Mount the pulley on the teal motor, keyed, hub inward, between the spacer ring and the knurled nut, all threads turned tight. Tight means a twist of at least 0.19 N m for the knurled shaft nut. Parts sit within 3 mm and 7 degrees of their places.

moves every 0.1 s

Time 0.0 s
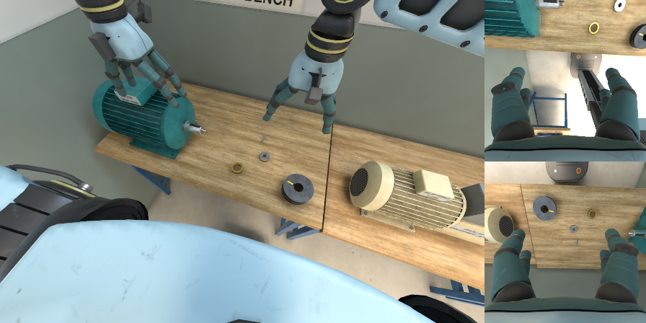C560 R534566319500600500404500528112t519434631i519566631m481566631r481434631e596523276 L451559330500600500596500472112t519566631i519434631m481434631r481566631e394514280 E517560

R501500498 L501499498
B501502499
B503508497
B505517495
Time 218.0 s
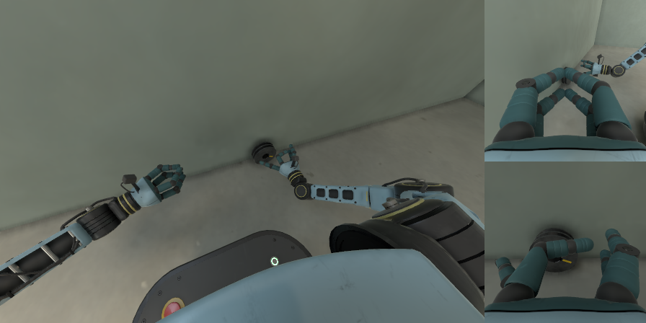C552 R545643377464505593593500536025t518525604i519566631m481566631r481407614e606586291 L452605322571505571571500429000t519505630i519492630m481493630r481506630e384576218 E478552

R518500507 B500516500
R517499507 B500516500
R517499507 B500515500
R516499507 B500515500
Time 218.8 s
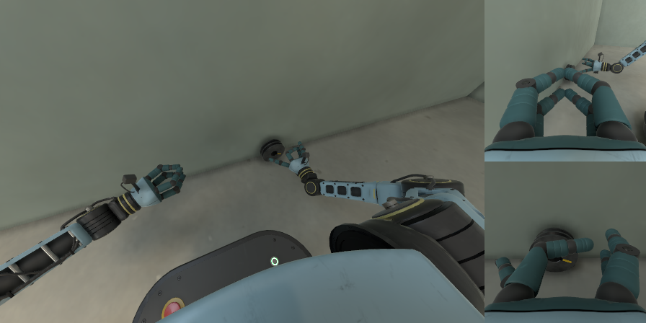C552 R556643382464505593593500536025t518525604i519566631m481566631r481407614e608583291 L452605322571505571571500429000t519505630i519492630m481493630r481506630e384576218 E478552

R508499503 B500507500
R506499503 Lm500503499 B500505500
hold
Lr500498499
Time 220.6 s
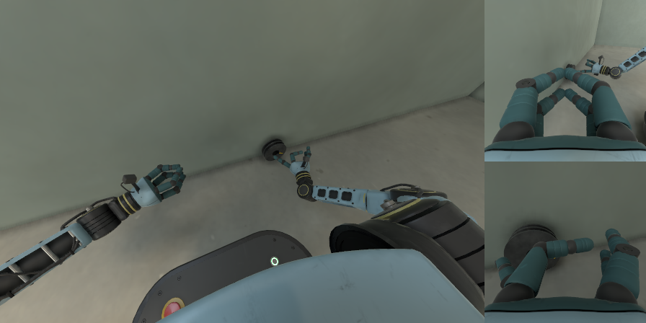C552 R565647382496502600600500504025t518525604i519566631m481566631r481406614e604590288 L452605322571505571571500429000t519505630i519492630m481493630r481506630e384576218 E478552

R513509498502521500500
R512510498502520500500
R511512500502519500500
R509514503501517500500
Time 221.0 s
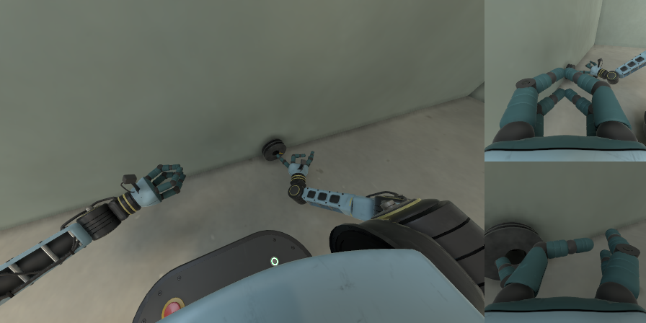C552 R570651382520500598598500480025t518525604i519566631m481566631r481406614e598598287 L452605322571505571571500429000t519505630i519492630m481493630r481506630e384576218 E478552

R504516506501513500500
R500516508
R498510506
R499505503
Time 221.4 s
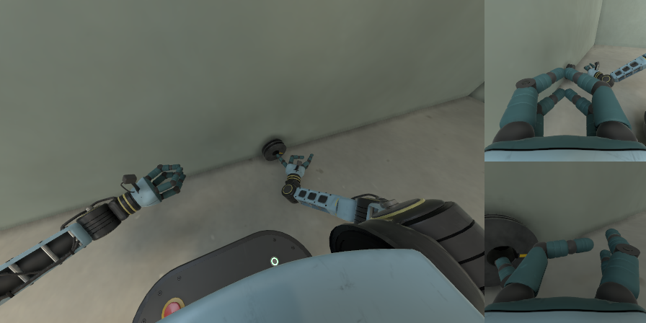C552 R571656384528500596596500472025t518525604i519566631m481566631r481406614e590604288 L452605322571505571571500429000t519505630i519492630m481493630r481506630e384576218 E478552

hold
hold
hold
R498499500500504500500
R497499500500507500500
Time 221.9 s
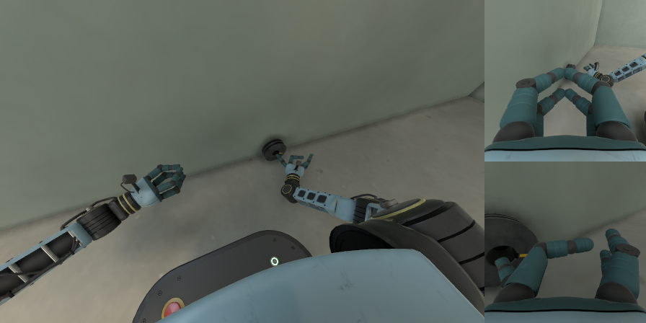C552 R571656384530500595595500470025t518525604i519566631m481566631r481406614e589604288 L452606322571505571571500429000t519505630i519492630m481493630r481506630e384576218 E478552

R495498502500510500500
R494498505500509500500e483505508
R492498510500507500500
R492499515
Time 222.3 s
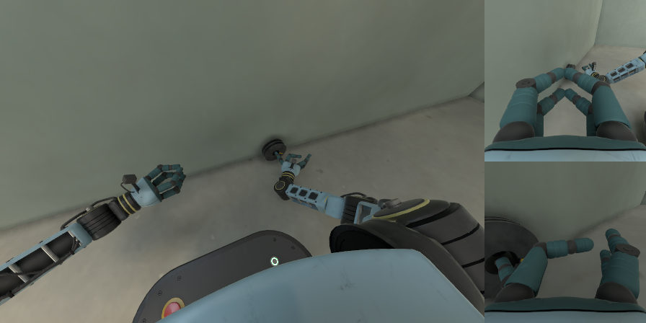C552 R569656387540500592592500460025t518525604i519566631m481566631r481406614e583606290 L452606322571505571571500429000t519505630i519492630m481493630r481506630e384576218 E478552

R493498518
R493498519
R492498519
R491498516
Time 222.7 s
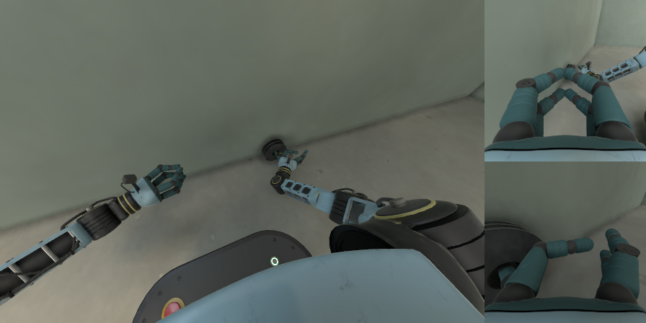C552 R566656393540500592592500460025t518525604i519566631m481566631r481406614e577607294 L452606322571505571571500429000t519505630i519492630m481493630r481506630e384576218 E478552

R491498510
R490497502 Lm500503499
R487498497
R483498494
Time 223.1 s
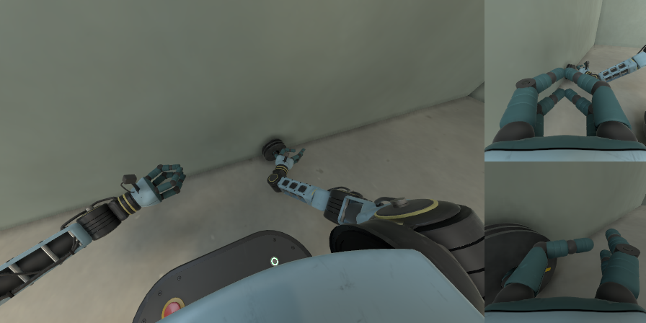C552 R562655394540500591591499460025t518525604i519566631m481566631r481409616e574607295 L452606322571505571571500429000t519505630i519492630m481493631r481506630e384576218 E478552

R479498492r500496496
R477497491r500496496
R476498491
R477499492r500497496
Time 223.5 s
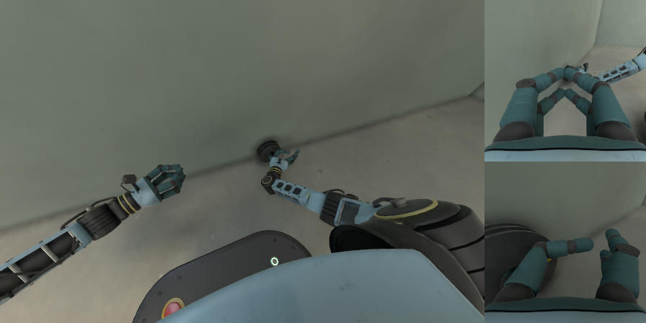C552 R555655391540500591591499460025t518525604i519566631m481566631r481408615e571608294 L452606322571505571571500429000t519505630i519492630m481493631r481506630e384576218 E478552

R476499492r500498498
R477499491r500500499e491502500
R476498491r500500499
R477498492r500499499 Lm500504498
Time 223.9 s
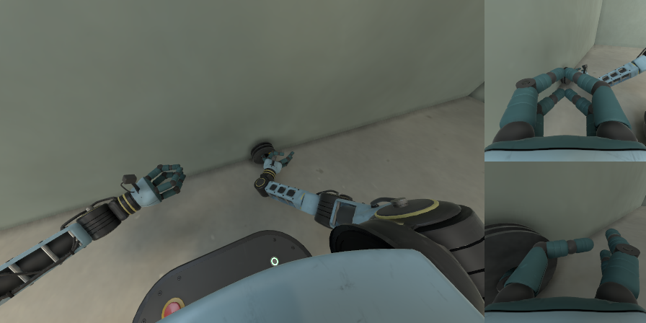C552 R547655388540499591591499460025t518525604i519566631m481566631r481411617e568609293 L453606322571505571571500429000t519505630i519492630m481493631r481506630e384576218 E478552

R478498493r500496497
R480498493r500495496
R485499494r500495495
R487499495r500494494
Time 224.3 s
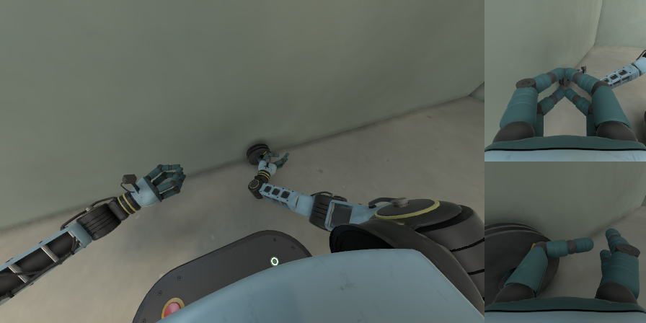C552 R541655386540499591591499459025t518525604i519566631m481566631r481409616e564610293 L453606322571505571571500429000t519505630i519492630m481493630r481506630e384576218 E478552

R488498496
R490498497
R491499497
R491499497
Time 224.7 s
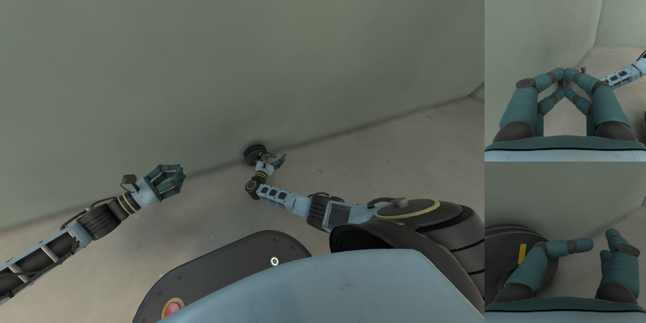C552 R538655385541499591591499459025t518525604i519566631m481566631r481408615e562611292 L453606322571505571571500429000t519505630i519492630m481493630r481506630e384576218 E478552

R492499498
hold
hold
Rr500497497
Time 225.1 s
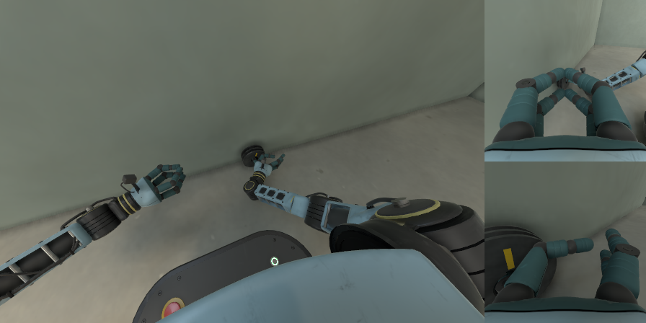C552 R536655384540500592592499460025t518525604i519566631m481566631r481405613e560611292 L453606322571505571571500429000t519505630i519492630m481493630r481506630e384576218 E478552

Rr500500501
Rr500502502
R500499499r500505504
R499499499r500505505
R497499498r500502502
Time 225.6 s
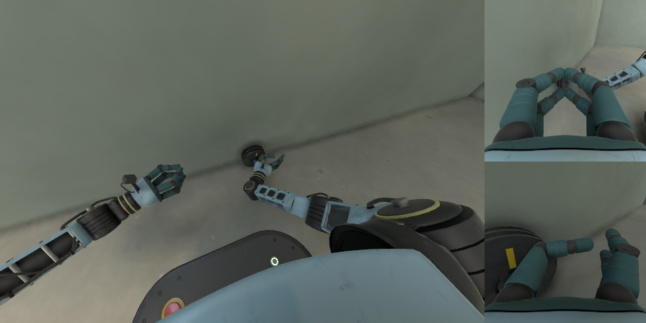C552 R536655384540500592592500460025t518525604i519566631m481566631r481409617e561611292 L453606322571505571571500429000t519505630i519492630m481493630r481506630e384576218 E478552

R495500498r500499499
R494500498
R495500498r500497497
R497499499r500496496
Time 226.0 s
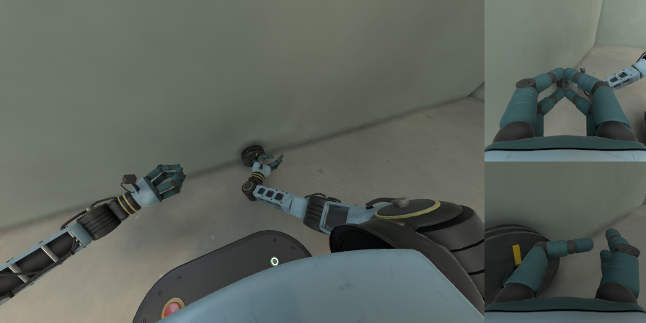C552 R535655383540500591591499460025t518525604i519566631m481566631r481410618e559611292 L453606322571505571571500429000t519505630i519492630m481493630r481506630e384576218 E478552

R500498500r500496496
R502498501
R504497501
R504497501r500498497
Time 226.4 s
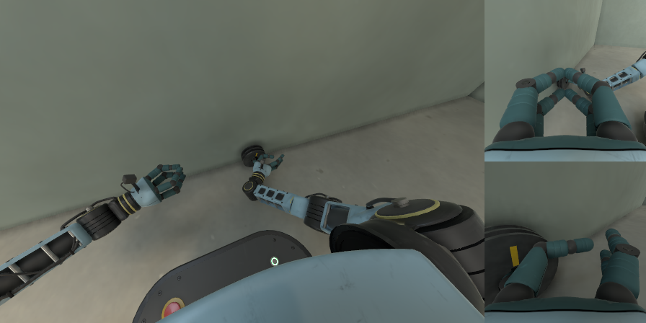C552 R536655384540500592592499460025t518525604i519566631m481566631r481409616e560611292 L453606322571505571571500429000t519505630i519492630m481493630r481506630e384576218 E478552

R503498501r500499499
Rr500500499 Lm500503499
Rr500498498
Rr500497497
hold
Rr500497498
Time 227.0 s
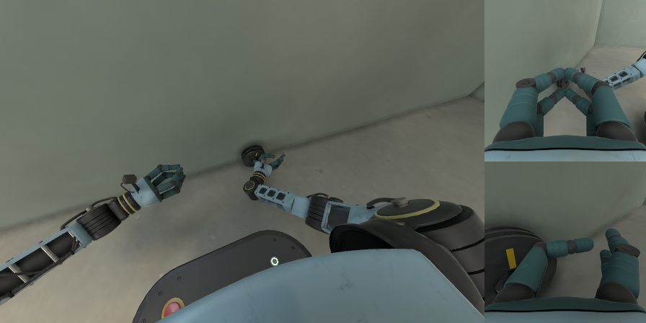C552 R536655384540500592592499460025t518525604i519566631m481566631r481408615e561611292 L453606322571505571571500429000t519505630i519492630m481493631r481506630e384576218 E478552

R502499501r500499500
R504499501r500501501
R506499502r500501501
R506499502501500501500
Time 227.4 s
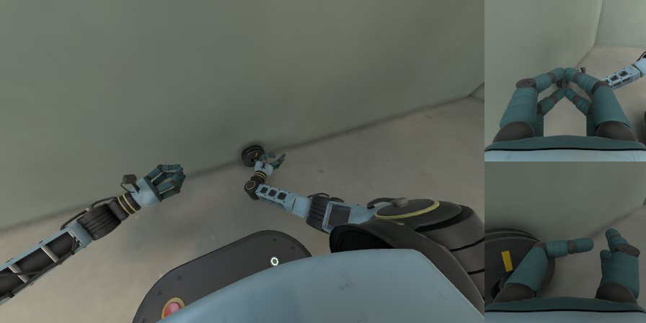C552 R537655385540500592592500460025t518525604i519566631m481566631r481408615e562611292 L453606322571505571571500429000t519505630i519492630m481493631r481506630e384576218 E478552

R505497501
R503494500502500501500
R502492499503500501500
R501490499505500502500r500499498 Lm500504498
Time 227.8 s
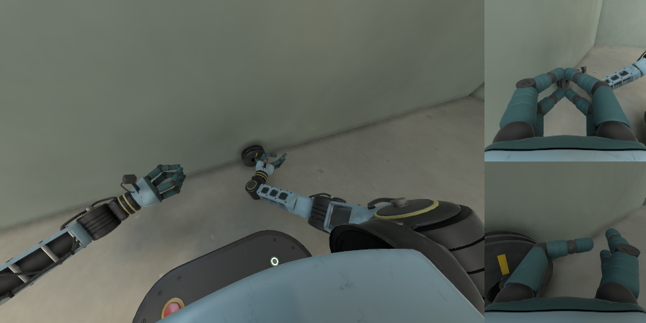C552 R538654384540498592592500460025t518525604i519566631m481566631r481407615e563611292 L453606322571505571571500429000t519505630i519492630m481493631r481506630e384576218 E478552

R501487499506500503500
R500485499507500504500r500500499e505497503
R500482499507500506500r500501501
R500481500507500508500r500498498
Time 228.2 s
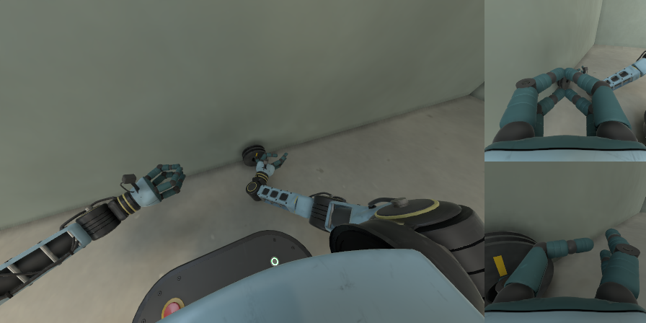C552 R539651383540492591592499460025t518525604i519566631m481566631r481408615e563610292 L453605321571505571571500429000t519505630i519492630m481493630r481506630e384575217 E478552

Rr500498499
R499488501504500509500r500501501
Rr500503503
Rr500507506
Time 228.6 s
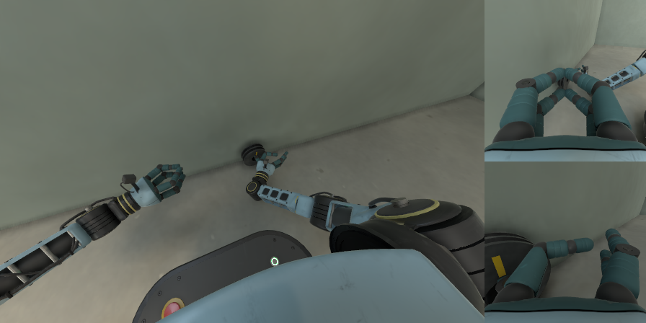C552 R539650383539489591592500460025t518525604i519566631m481566631r481405612e564610292 L453605321571505571571500429000t519505630i519492630m481493630r481506630e384575217 E478552

Rr500508508
Rr500509508
R500493501r500508507
hold
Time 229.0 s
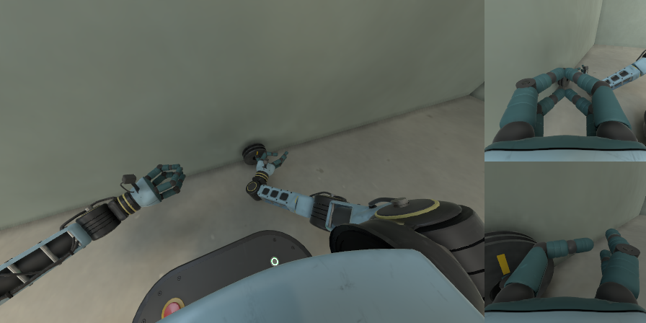C552 R539650383539489591592500460025t518525604i519566631m481566631r481410617e564610292 L453605321571505571571500429000t519505630i519492630m481493630r481506630e384575217 E478552

Rr500504503
Rr500502501
Rr500499498
Rr500498497
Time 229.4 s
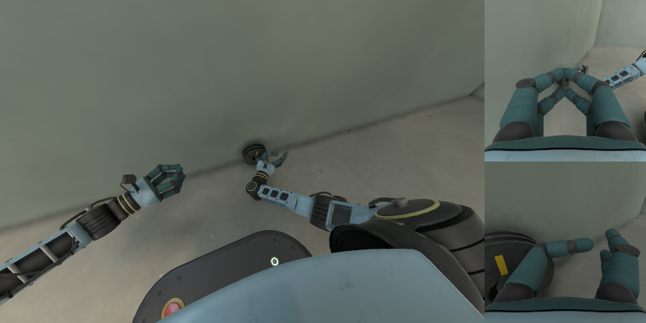C552 R539650383540489591592500460025t518525604i519566631m481566631r481409615e564610292 L453605321571505571571500429000t519505630i519492630m481493630r481506630e384575217 E478552

Rr500497497
Rr500498498
Rr500500501
Rr500502503
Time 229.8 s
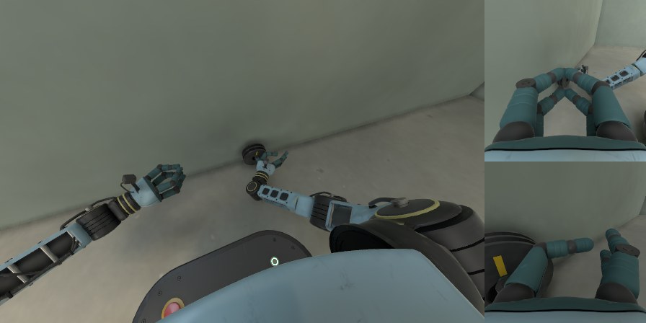C552 R539650383540489591592500460025t518525604i519566631m481566631r481407614e564610292 L453606321571505571571500429000t519505630i519492630m481493630r481506630e384575217 E478552

Rr500504504
hold
Rr500507506
Rr500505504
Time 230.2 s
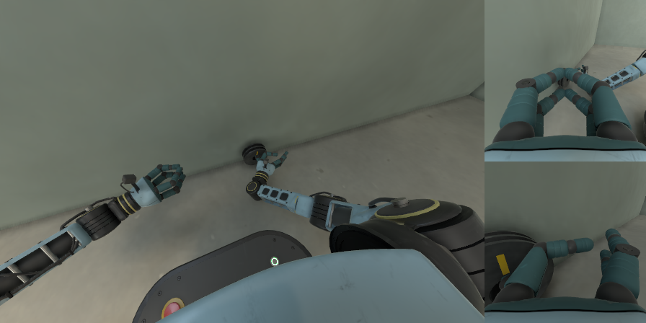C552 R539650383539489591592500460025t518525604i519566631m481566631r481409616e564610292 L453606321571505571571500429000t519505630i519492630m481493630r481506630e384575217 E478552

hold
Rr500502501
Rr500500499
R501490499503500511500r500499499
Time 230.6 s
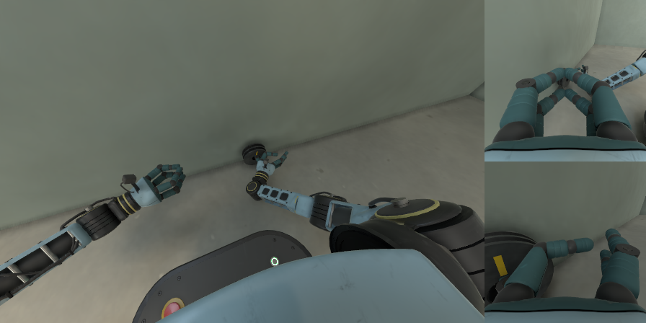C552 R539650383539489591592500460025t518525604i519566631m481566631r481409615e564610292 L453606321571505571571500429000t519505630i519492630m481493630r481506630e384575217 E478552

R503484495505500513500r500499499 Lm500503499
R506479491507500514500r500500501
R507476487507500514500r500503503
R507476484506500513500
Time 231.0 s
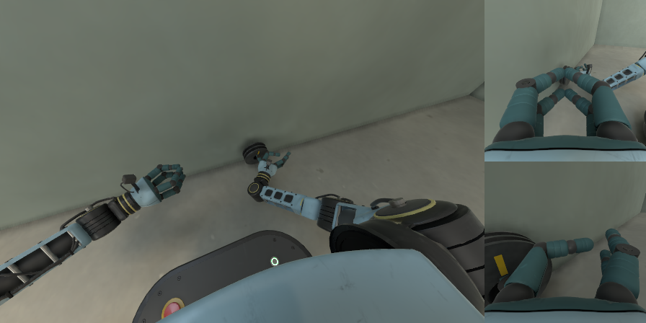C552 R541645379539487591592507461025t518525604i519566631m481566631r481406613e569610290 L453606321571505571571500429000t519505630i519492630m481493631r481506630e384575217 E478552

R508476481r500507506
R508477481504501510500r500507506
R508478482504501510500r500506505
R506482486
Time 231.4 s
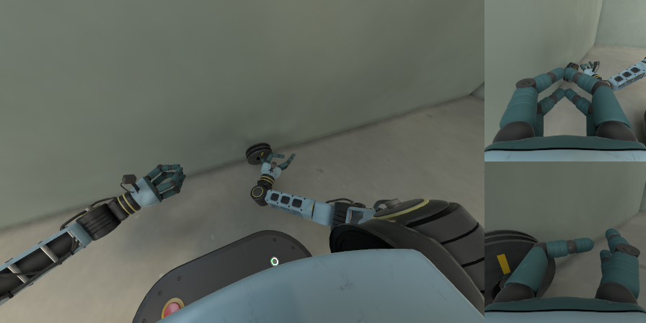C552 R543640372540486591592510461025t518525604i519566631m481566631r481412619e577610287 L453606321571505571571500429000t519505630i519492630m481493631r481506630e384575217 E478552

Rr500499500
Rr500495496
R500492501503500508500r500491492
R500497500500500500500
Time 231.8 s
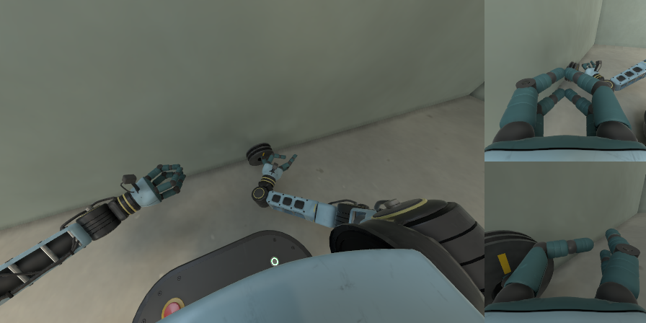C552 R544639371540485590592510461025t518525604i519566631m481566631r481407614e579610286 L453606321571505571571500429000t519505630i519492630m481493631r481506630e384575217 E478552

Lm500504498
R500498499
Rr500502502
hold
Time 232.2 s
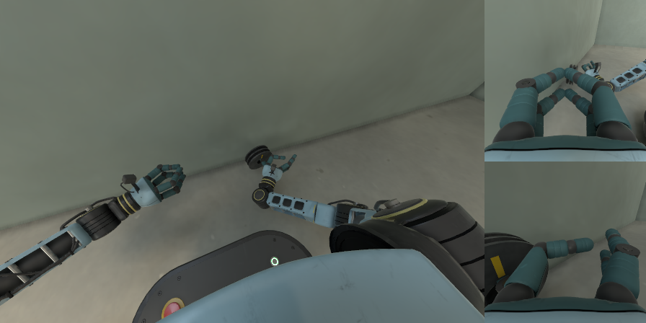C552 R544640371539484591592502461025t518525604i519566631m481566631r481401608e578610286 L453606321571505571571500429000t519505630i519492630m481493630r481506630e384575217 E478552

hold
Rr500507507
Rr500510510
Rr500511510
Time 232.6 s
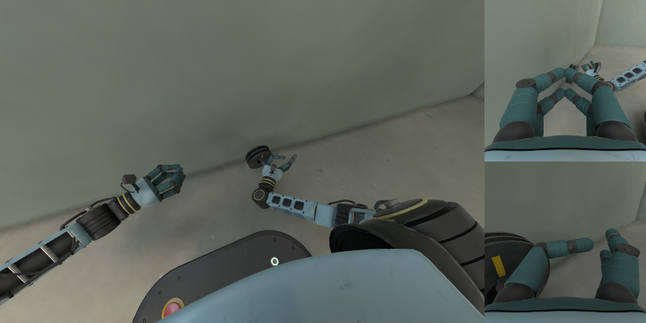C552 R544640371539484591592502461025t518525604i519566631m481566631r481404611e578610286 L452606321571505571571500429000t519505630i519492630m481493630r481506630e384575217 E478552

hold
Rr500510509
hold
hold
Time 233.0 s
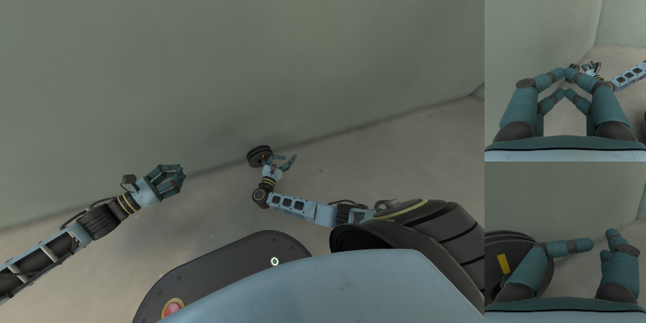C552 R544640371539484591592502461025t518525604i519566631m481566631r481409617e578610286 L452606321571505571571500429000t519505630i519492630m481493630r481506630e384575217 E478552

hold
hold
R500489500503500510500
R500486500503500511500
R500498500500500500500
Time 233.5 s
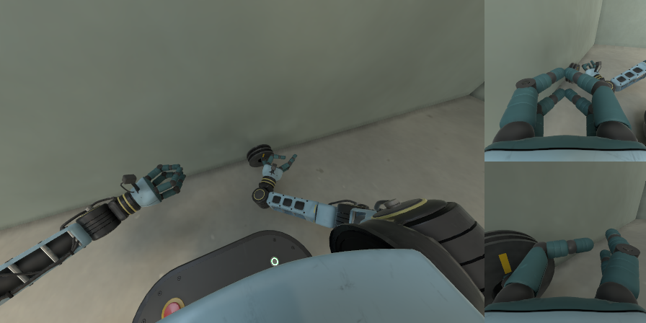C552 R544639371539484591592504461025t518525604i519566631m481566631r481410617e579610285 L453606321571505571571500429000t519505630i519492630m481493630r481506630e384575217 E478552

hold
hold
hold
hold
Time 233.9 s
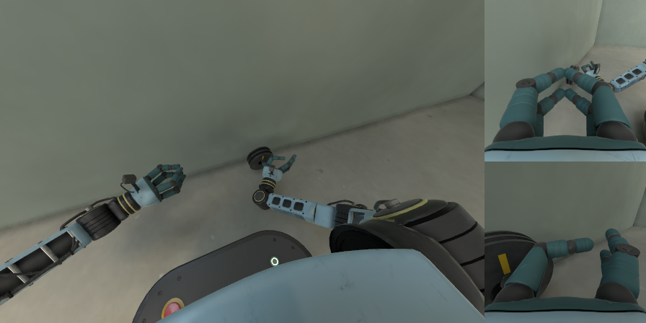C552 R544641371537482591592494461025t518525604i519566631m481566631r481408615e578610286 L453606321571505571571500429000t519505630i519492630m481493630r481506630e384575217 E478552

hold
hold
R501503502500499514500
R502514503498498519500
R502521503497497521500
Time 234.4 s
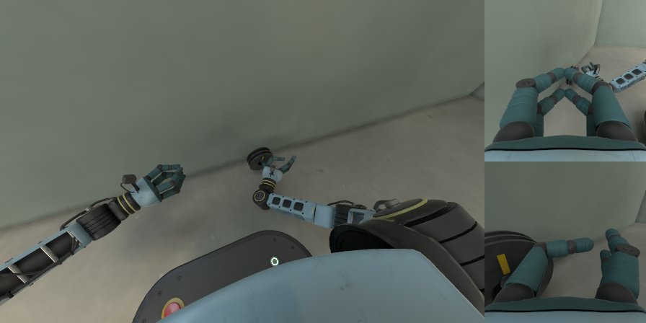C552 R544644371537486592592498462025t518525604i519566631m481566631r481408615e577610285 L452606321571505571571500429000t519505630i519492630m481493630r481506630e384575217 E478552

R502519502498497519500
R501512502498498515500
R501507501499499510500 Lm500503499
R499503501498500507500
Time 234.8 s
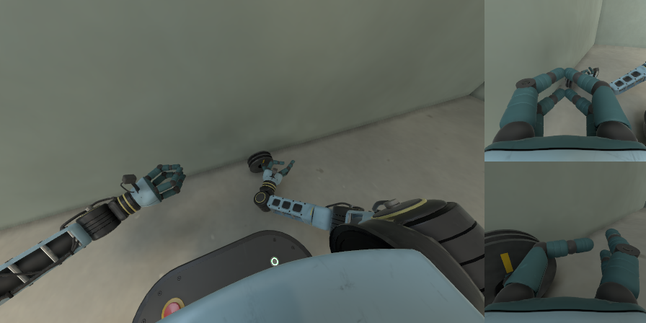C552 R545652372536493593593504464025t518525604i519566631m481566631r481413620e576611284 L453606321571505571571500429000t519505630i519492630m481493630r481506630e384575217 E478552

R499501500498500505500
R499500500498500505500
R500502499498500504500r500502501
R500505499497500503500r500504503
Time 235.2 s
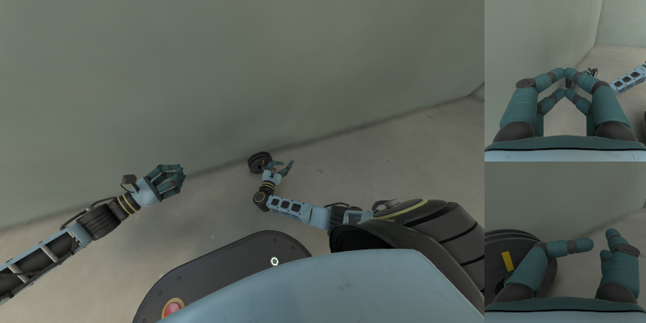C552 R545654373537495593593501463025t518525604i519566631m481566631r481414621e574612285 L452606322571505571571500429000t519505630i519492630m481493630r481506630e384576218 E478552

R500507498497499502500r500506504
Rr500507504
R500505499r500506504
R500502499
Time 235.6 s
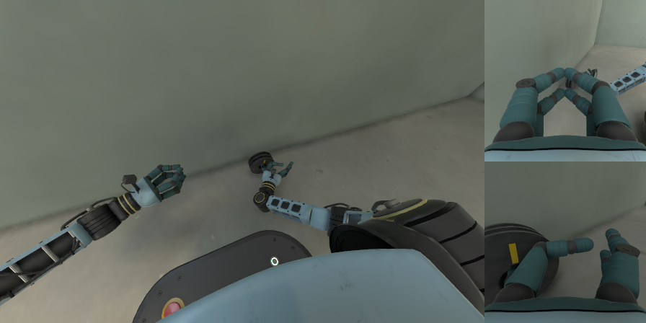C552 R545656373536498593593502464025t518525604i519566631m481566631r481421625e574612285 L452606322571505571571500429000t519505630i519492630m481493630r481506630e384576218 E478552

hold
hold
Lm500504498
hold
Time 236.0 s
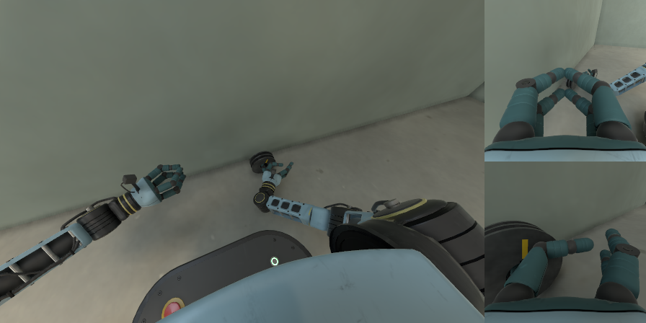C552 R545656373536498593593502464025t518525604i519566631m481566631r481423627e574612285 L453606322571505571571500429000t519505630i519492630m481493630r481506630e384576218 E478552

hold
hold
hold
R500499502500496500500e507496504
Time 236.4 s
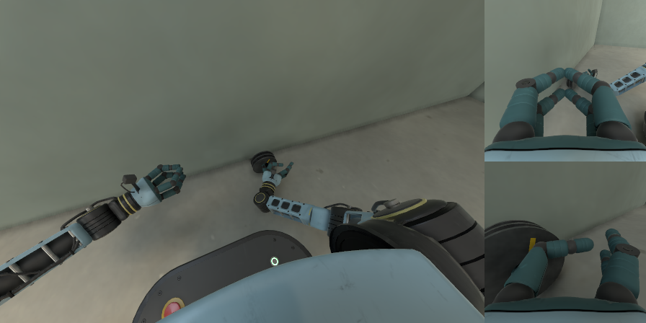C552 R545656373536498593593502464025t518525604i519566631m481566631r481424628e574612285 L452606322571505571571500429000t519505630i519492630m481493630r481506630e384576218 E478552

R501499504499492500500
R503499507499486499500
R504499509499482499500
R504499509499478499500
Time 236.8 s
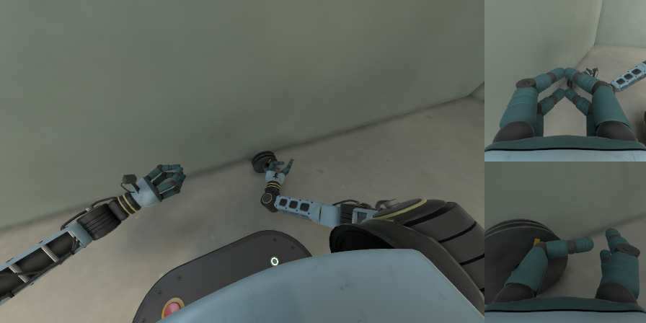C552 R545656375520499598598500480025t518525604i519566631m481566631r481426628e581609286 L452606322571505571571500429000t519505630i519492630m481493630r481506630e384576218 E478552

R503499509499477500500
R502499508499477501500r500497498
R502499507500477501500
R502499507500476500500
